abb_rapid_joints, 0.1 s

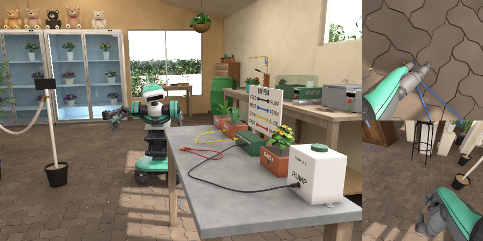R joints 82 76 -38 136 57 -112 140, 536 -317 751, 42 20 -88, 9 -98 -18, 13, tips 17 27 107, 17 67 108, 6 43 75, -10 40 66, -21 39 60. L joints 21 17 -32 30 -64 -15 -88, 299 376 87, 82 12 -56, 57 -28 78, 48, tips 69 -88 86, 34 -146 93, 6 -155 101, -23 -148 94, -49 -124 82. Torso joints 12. Base. Camera 2789 423 1324, -98 -6 -21, -5 100 -2
T_ROB_R: MoveAbsJ [81.6,75.9,-38.0,136.1,57.1,-111.7,140.0], vmax, fine, tool0;
T_ROB_R: g_MoveTo 13.2;
T_ROB_R: Set_thumb [17.4,26.9,106.6];
T_ROB_R: Set_index [17.2,66.8,107.9];
T_ROB_R: Set_middle [6.5,43.3,74.5];
T_ROB_R: Set_ring [-9.8,39.8,66.0];
T_ROB_R: Set_little [-21.5,38.9,59.9];
T_ROB_L: MoveAbsJ [20.7,17.4,-32.5,30.5,-64.2,-15.4,-88.1], vmax, fine, tool0;
T_ROB_L: g_MoveTo 47.6;
T_ROB_L: Set_thumb [68.6,-87.7,86.1];
T_ROB_L: Set_index [34.5,-146.0,93.3];
T_ROB_L: Set_middle [5.8,-154.6,101.0];
T_ROB_L: Set_ring [-22.7,-147.6,93.5];
T_ROB_L: Set_little [-49.1,-123.7,81.9];
Set_torso [11.7];
Set_base [0.0,0.0,0.0];

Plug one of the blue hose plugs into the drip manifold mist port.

T_ROB_R: MoveAbsJ [81.6,75.9,-38.0,136.1,57.1,-111.6,140.0], vmax, fine, tool0;
T_ROB_R: g_MoveTo 13.3;
T_ROB_R: Set_thumb [17.3,26.7,106.7];
T_ROB_R: Set_index [16.8,67.2,108.2];
T_ROB_R: Set_middle [5.8,44.0,74.7];
T_ROB_R: Set_ring [-9.9,39.9,66.6];
T_ROB_R: Set_little [-21.3,38.8,59.9];
T_ROB_L: MoveAbsJ [23.1,16.2,-33.9,25.6,-70.9,-14.6,-80.5], vmax, fine, tool0;
T_ROB_L: g_MoveTo 47.9;
T_ROB_L: Set_thumb [69.2,-87.2,86.8];
T_ROB_L: Set_index [33.7,-145.9,92.8];
T_ROB_L: Set_middle [5.8,-156.7,97.9];
T_ROB_L: Set_ring [-22.7,-147.5,94.0];
T_ROB_L: Set_little [-49.4,-124.3,82.3];
Set_base [0.0,-0.1,0.0];
